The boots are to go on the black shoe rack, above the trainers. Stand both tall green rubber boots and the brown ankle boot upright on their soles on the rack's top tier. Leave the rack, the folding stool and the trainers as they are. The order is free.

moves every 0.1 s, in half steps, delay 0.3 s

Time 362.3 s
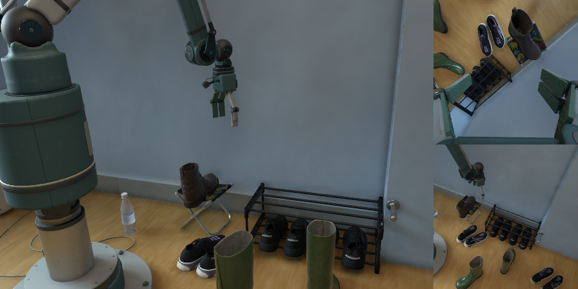C519 R501607628500600500462500593164e447400592

hold
R500506500
R500520500e501520502
R500534500e497534499
R500536500e497538497
R500526500e497526499
Re500512500
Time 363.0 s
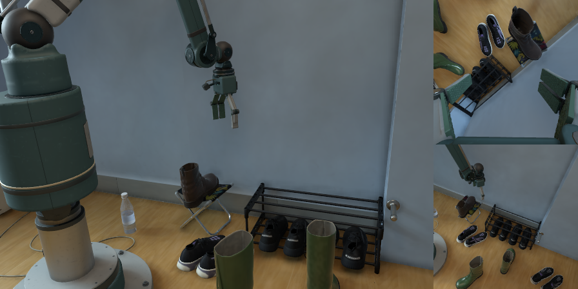C519 R501612628500600500462500593164e448405592

hold
hold
hold
R510506481500510500500
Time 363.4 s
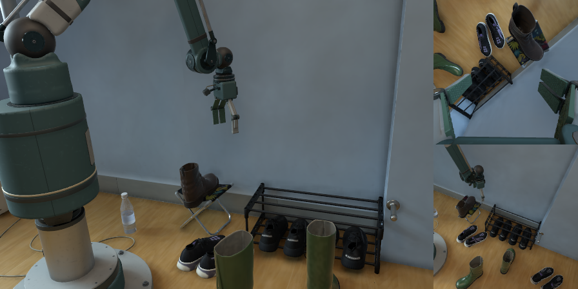C519 R501615628500600500462500593164e447408592

R522510460500520500497
R533516437501530502500
R542518420501540502495
R549522404501548502500
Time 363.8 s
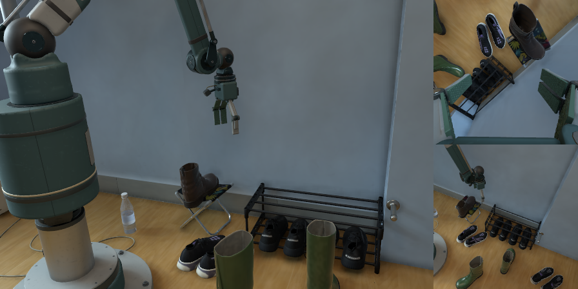C519 R502615625500600500467500594164e448408591

R554522396499552503500
R556524395497552503497
R554524396496552501495
R556524395496554501500
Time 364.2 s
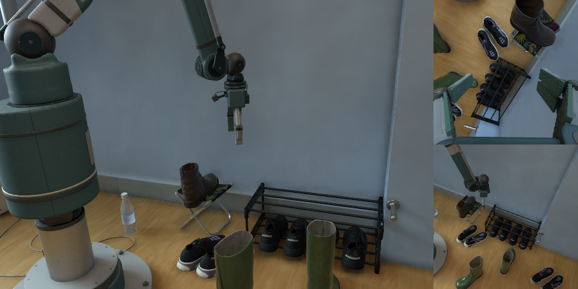C519 R512620607498600502499498600159e457411581

R556524395496554501500
R556524393496552501500
R554522394496552501497
R556524395498552501500
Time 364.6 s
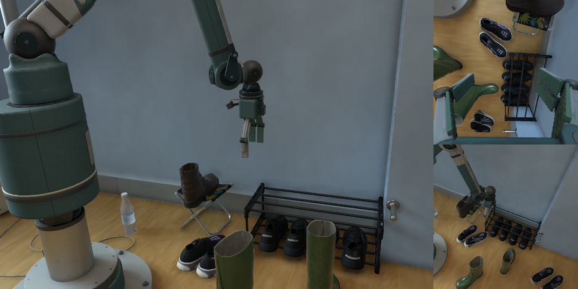C519 R525625584496600504540498592154e468417565

R556524395498550501500
R556524395497550499500
R554524396497552499500
R556524395497554499500
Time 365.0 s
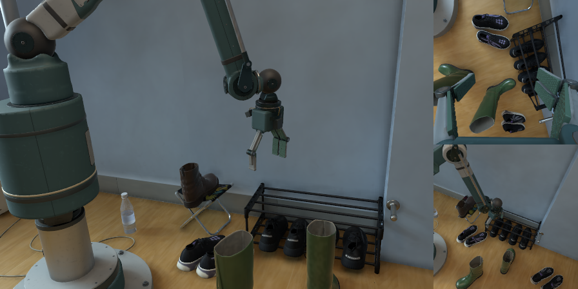C519 R537630561496600506573499568151e477423549

R556524395498552501500
R556524395500552500500
R556526395499554498500
R554524396499554498500
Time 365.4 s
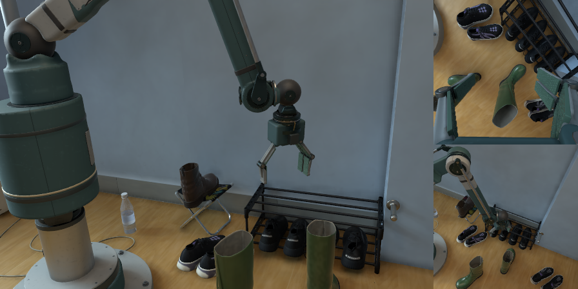C519 R550636538497600508594500534151e483430532

R555522398497552499500
R550520408497546499500
R542518421499538496500
R532514442497528497500
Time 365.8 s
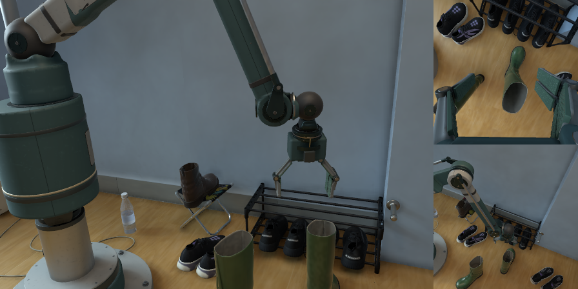C519 R562641514500599511600501493151e487438516

R523510462497518497500
R511504483497508497500
hold
R501500502497500499500
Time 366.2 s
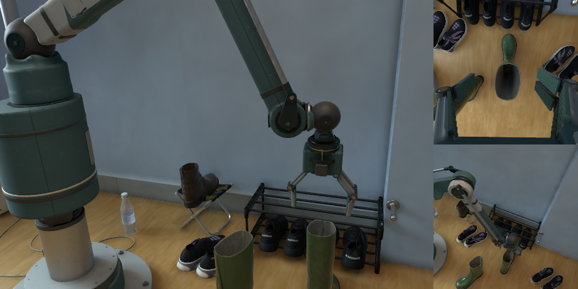C519 R571645498503599511594501466151e489445505

hold
R500502500
R500518494500506500500
R498540488500510500500
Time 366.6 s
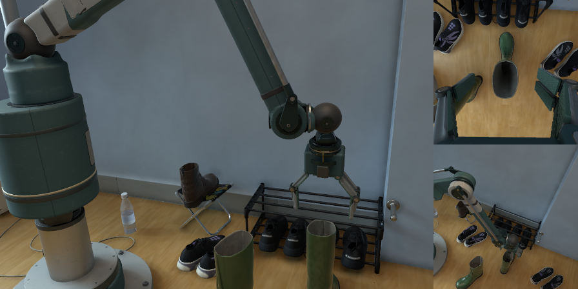C519 R571645497504599510594500465151e489445505

R499556492500508500500
R499564498
R500568500
R500568500
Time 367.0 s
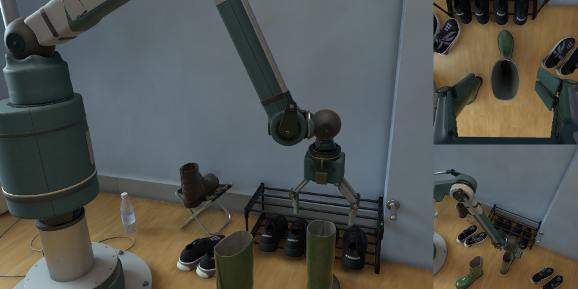C519 R571651496504599510592500460151e490449504

R500566500
R500566500
R500566500
R500564500
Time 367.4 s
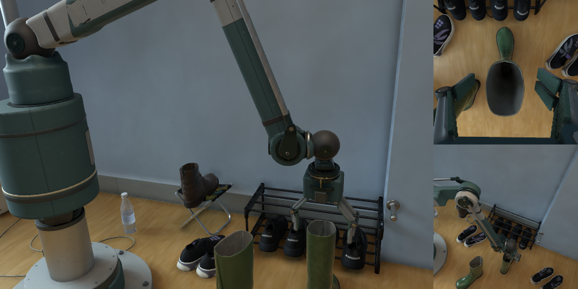C519 R571666496504599510591500460151e495461503

R500554500
R500540500
R499520498
hold
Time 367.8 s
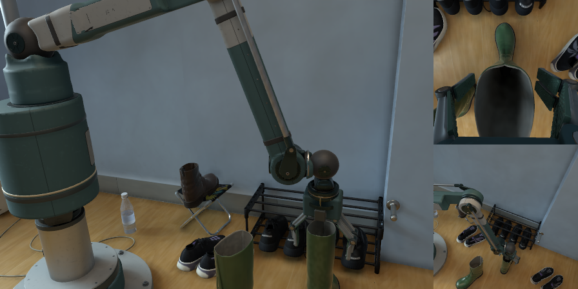C519 R571681496504599510591500460151e499475502

hold
hold
R501498502500500500460
R501500502500500500460
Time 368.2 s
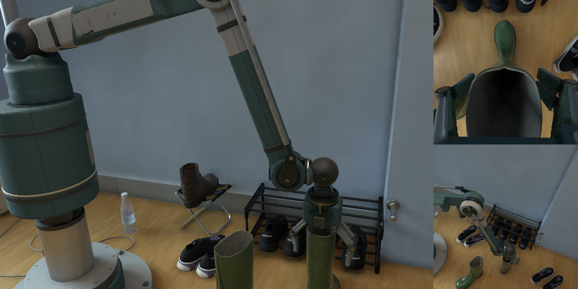C519 R571685496504599510591500460151e500480502

R500500500500500500460
hold
R500500500500500500460
R500500500500500500460
R500500500500500500460
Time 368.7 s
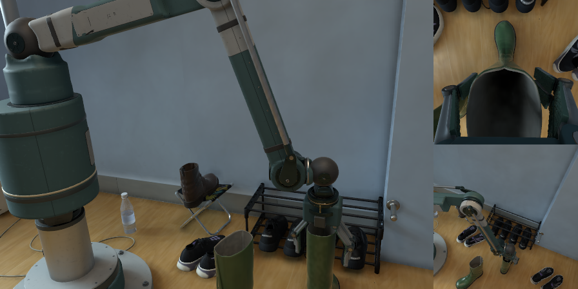C519 R571685496504599510591500460129e500480502

R500500500500500500460
R502502499500500500490
R502502499500500500490
R500502500500500500490
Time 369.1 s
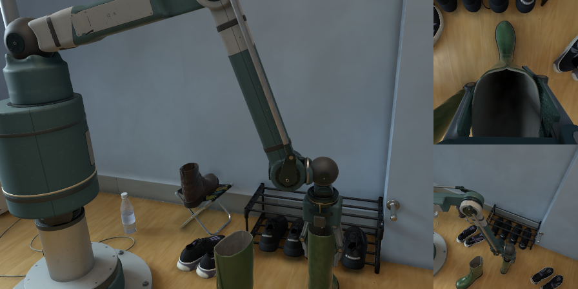C519 R571684496504599510591500460080e500480502

R500502500500500500490
hold
hold
hold
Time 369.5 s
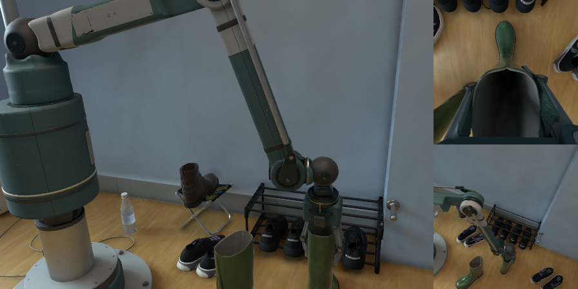C519 R571684496504599510592500460079e500480502

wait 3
R500482500
R500458500500498500500
R501430502
R500408500
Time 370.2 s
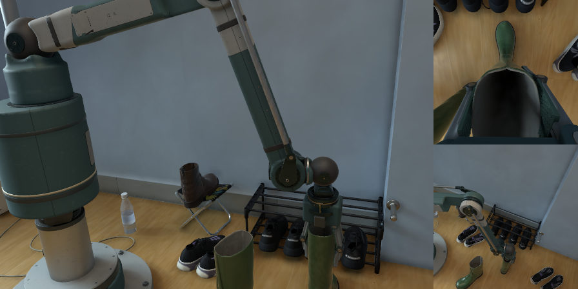C519 R571684496504600509591500460079e500479502

R500398500
R500406500
R500428500
R500450500
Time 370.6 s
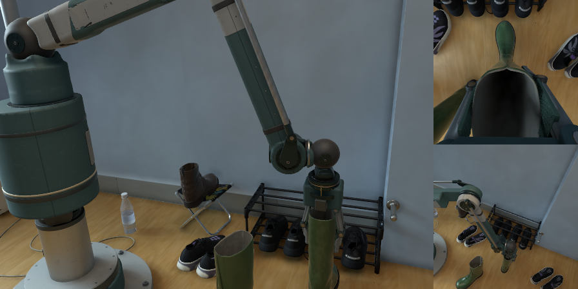C519 R571668496504600509592500461079e497467503

R500474500
hold
hold
R492490507502490499500
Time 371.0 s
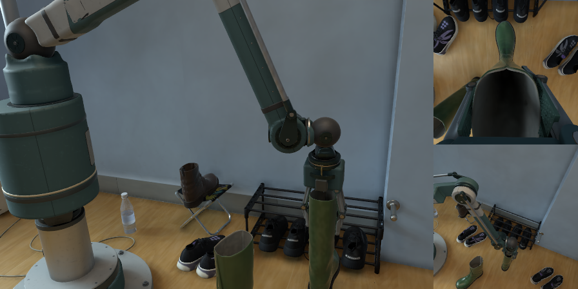C519 R571654496504600509592500461079e492453503

R480484516502478499500
R470476523502468499500
R466474529504460499500
R463470532504454501500
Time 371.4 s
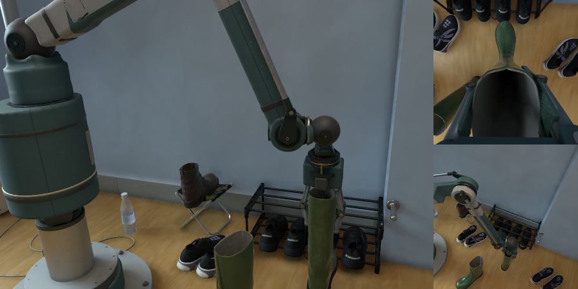C519 R570654497503600509594500466079e492452504

R460470531504450501500
R460472531502450499500
R460472531504450499500
R462470530504450501500
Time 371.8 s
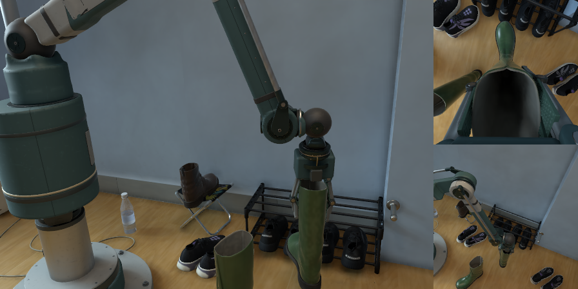C519 R562648503499599511600501499079e490446507

R464472530504450501500
R464472530504450501500
R462472530504450501500
R462472530505452502500
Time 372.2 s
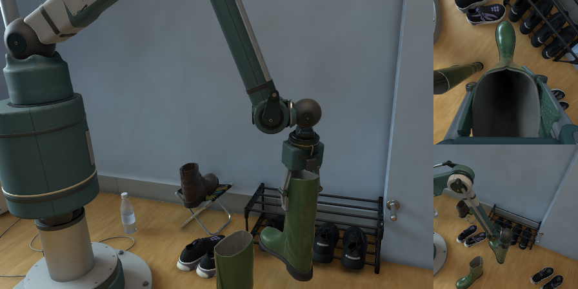C519 R553643510494599510592501539079e487440511

R464472530504452501500
R464472530504450501500
R459468534505450502500
R453464542506450504500
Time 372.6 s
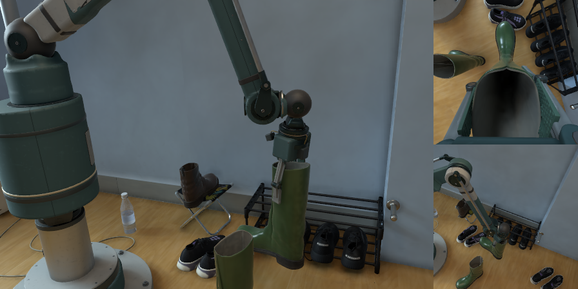C519 R544637517490599507566501575079e484432518

R450460550505450502500
R445456560505452502500
R437450569505456502500
R436448576504460505500
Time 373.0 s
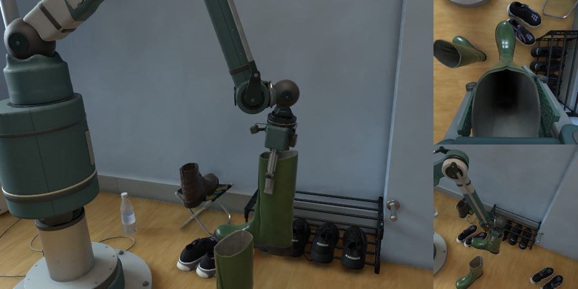C519 R533630527487599504530500595079e479424526

R437448580504464505500
R439448581504470505500
R442446582504474505500
R442448582504476505500
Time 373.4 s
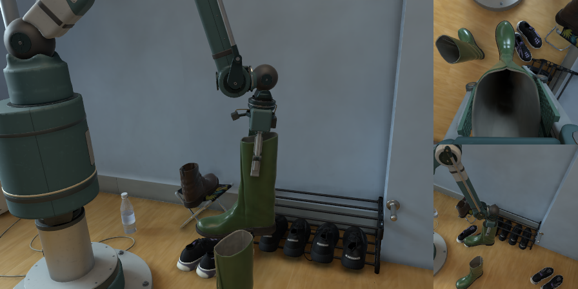C519 R521621540486599499501501600079e473415535

R442448582504478505500
R441448585503478503500
R441448585501478504500
R443448584502478506500
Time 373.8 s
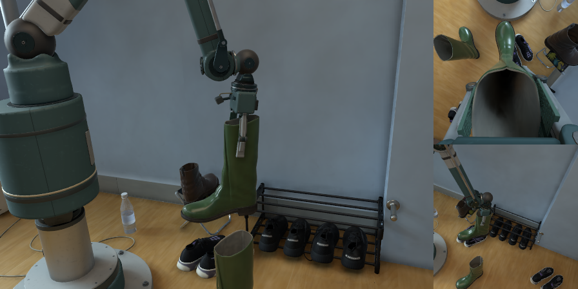C519 R506609561485599497477500597079e458402551

R443448584504480505500
R442448582504480505500
R442448582503478503500
R443448584502478506500
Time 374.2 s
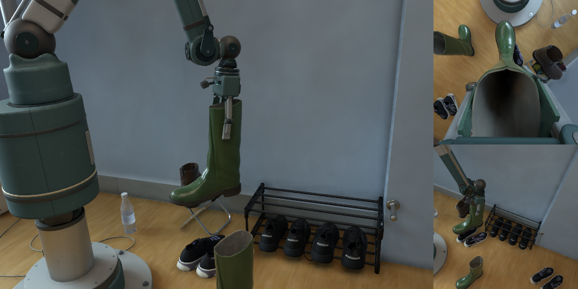C519 R492598579486599493460500592079e444392562

R441448585502478506500
R443450584503478503500
R443452584503480503500
R441456586504482505500
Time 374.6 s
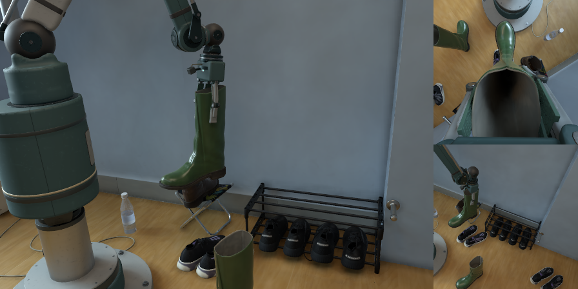C519 R479587598486599490444500583079e428384570

R440464589502482506500
R439474592501482504500
R438482594501484504500
R440492595502488506500
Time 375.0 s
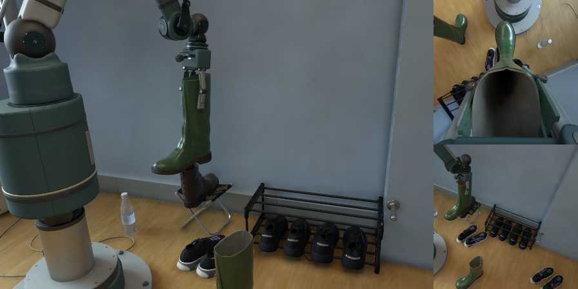C519 R467579614487599489433500574079e416379573

R440502593502490506500
R440512593502490506500
R440518593501490504500
R447528591501490504500
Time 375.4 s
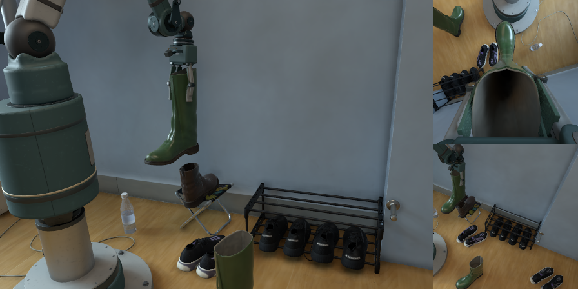C519 R453577634489599487424500565079e406378581

R452534581501488504500
R466542565502488506500
R479548550500488506500
R490554538499486504500
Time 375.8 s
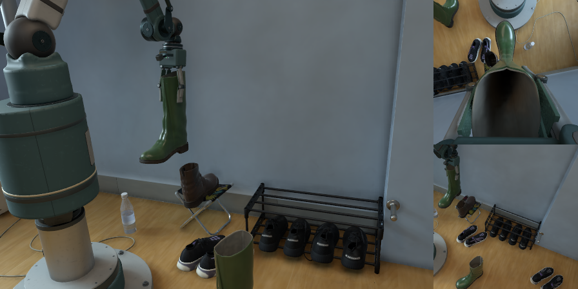C519 R440583654491599486418500557079e402383595

R495558529499484503500
R498558524499482503500
R497560522497482503500
R499560522497484503500
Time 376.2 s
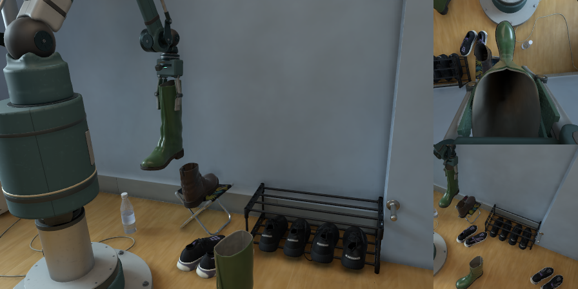C519 R435595663491599485412499547079e404392608

R501560521499484503500
R500558519499484503500
R498556520496484501500
R498546518496486501500
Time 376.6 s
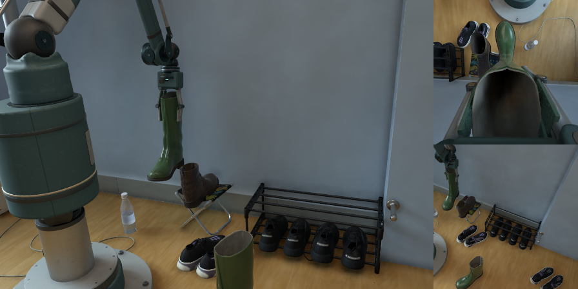C519 R435610668492598484406498534079e408403621

R498534513499490503500
R500514506
hold
hold
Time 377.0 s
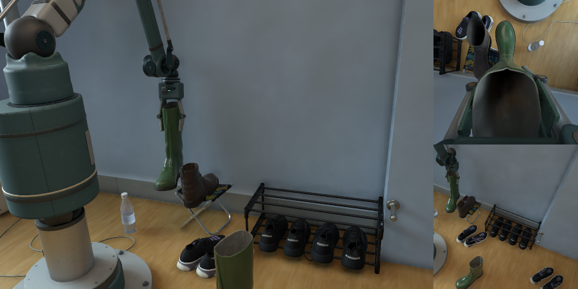C519 R434623672495598482403499523079e411415632

R500494500496498499500
hold
R500496500
R501496497499500503500
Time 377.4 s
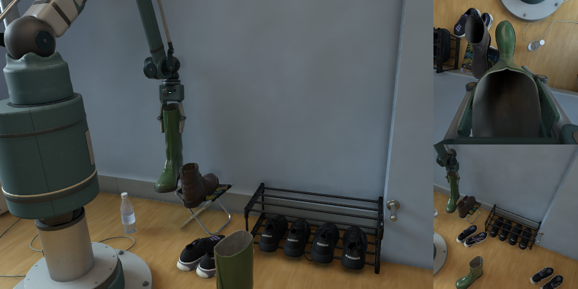C519 R434624673494598482402498521079e411417633

R505500485493494505500
R510504473490486508500
R513508470488482508500
R515506469492484507500
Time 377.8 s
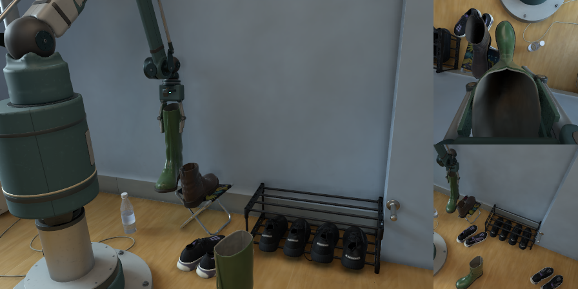C519 R435624672493598482402497521079e412417633

R521502480498486505500
R527498493503486501500
R531498498502488499500
R533498497500488500500
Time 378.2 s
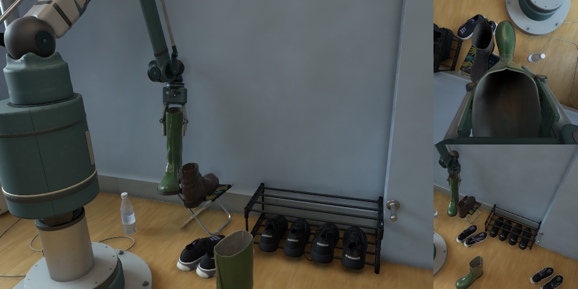C519 R438627665491596475401493508079e415421634

R533498492502488499500
R531496487504486499500
R527496486502488499500
R527496486498490501500
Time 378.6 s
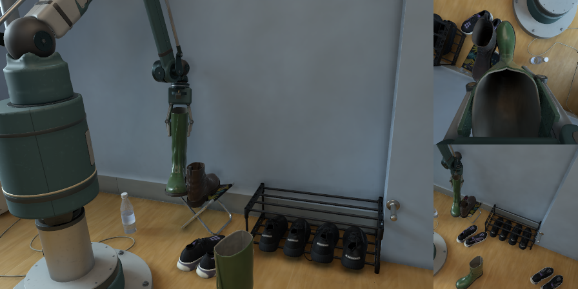C519 R444627664491597477400491499079e420421632

R529496486496488501500
R529496486497486499500
R526496489501488496500
R523496492501488497500
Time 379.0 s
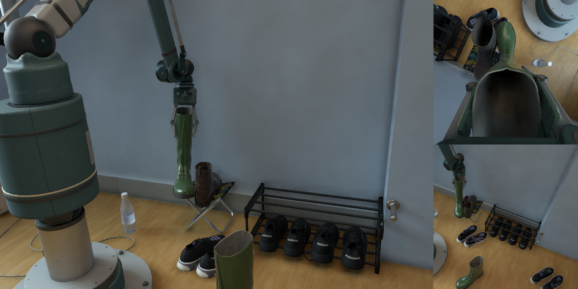C519 R452627661491597479401489489079e425421628

R514498497
hold
hold
hold
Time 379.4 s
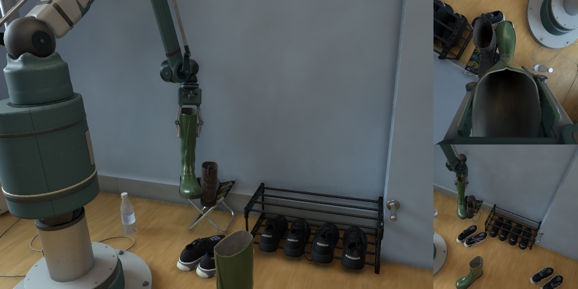C519 R456627659491597478402488484079e427421627

hold
hold
hold
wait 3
R501496504
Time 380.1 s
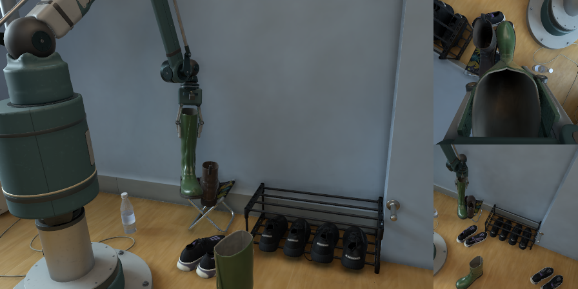C519 R456627659492597478402488484079e427421627

R506496504502494495500
R508498504504492494500
R510498505506490494500
R508498506
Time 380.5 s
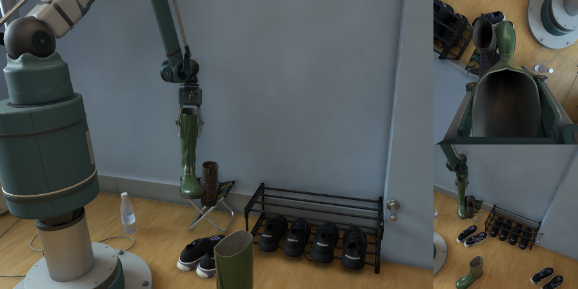C519 R456627659492597478402488483079e428421627

R498498507507496491500
R487498507506500492500
R479494507504502492500
R475490509501506496500
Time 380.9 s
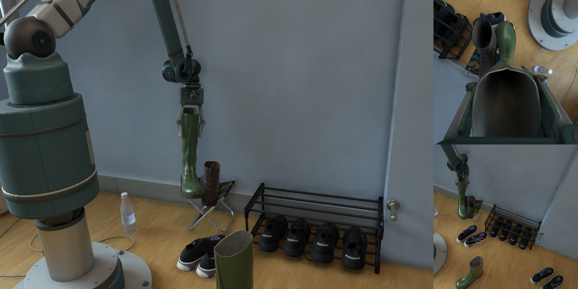C519 R457627659491597477403487482079e428422627

R469484513499510498500
R465480515496514499500
R466480516494514500500
R474484516496510499500
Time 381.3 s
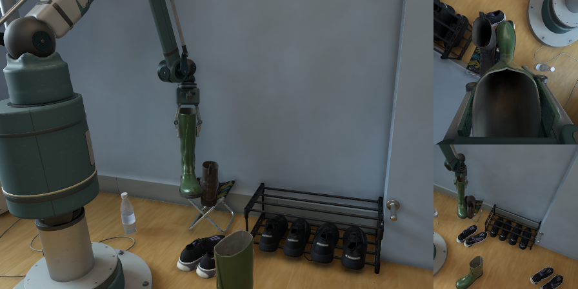C519 R454627660495598479401492486079e425420628

R486488509
R495492504
hold
hold
